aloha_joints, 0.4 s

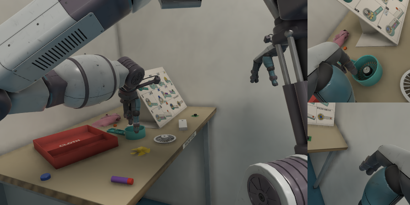R joints 11 34 10 138 32 -93 19, 496 -339 188, 0 0 -100, 100 0 0, 119, tips 21 -14 152, 30 130 154, 6 130 155. L joints 11 62 -26 137 16 -72 62, 463 288 81, 1 1 -100, -100 -10 -1, 56, tips 21 -7 153, 22 -112 154, 9 -54 93. Torso joints 523. Base. Camera -432 378 358, 96 -20 -21, -22 -97 -8
[0.194, 1.082, -0.448, 2.395, 0.275, -1.261, 1.083, 0.47, 0.021, -0.007, 0.153, 0.022, -0.112, 0.154, 0.009, -0.054, 0.093, 0.190, 0.601, 0.170, 2.406, 0.554, -1.618, 0.333, 1.00, 0.021, -0.014, 0.152, 0.030, 0.130, 0.154, 0.006, 0.130, 0.155, 0.523, 0.000, 0.000, 0.000]

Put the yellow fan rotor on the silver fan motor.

[-0.022, 1.404, -0.436, 2.408, 0.332, -0.744, 0.907, 0.27, 0.024, -0.024, 0.134, 0.023, -0.096, 0.142, 0.009, -0.054, 0.092, 0.191, 0.601, 0.168, 2.405, 0.552, -1.619, 0.333, 1.00, 0.021, -0.014, 0.152, 0.030, 0.130, 0.154, 0.006, 0.130, 0.155, 0.523, 0.000, 0.000, 0.000]
